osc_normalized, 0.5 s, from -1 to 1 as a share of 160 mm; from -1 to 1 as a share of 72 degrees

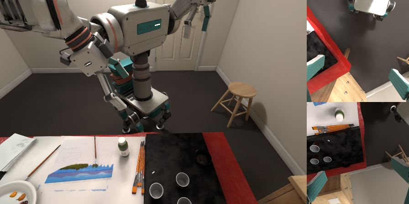R 496 -481 365, 23 38 -90, -74 67 9, 144. L 492 -54 456, 0 0 -100, 0 100 0, 144. Camera 821 -686 643, -52 54 -66, 73 69 0

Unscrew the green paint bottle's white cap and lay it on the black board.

[0.122, 0.068, -0.362, 0.086, -0.188, 0.342, -1.00, 0.000, 0.000, 0.000, 0.000, 0.000, 0.000, -1.00]
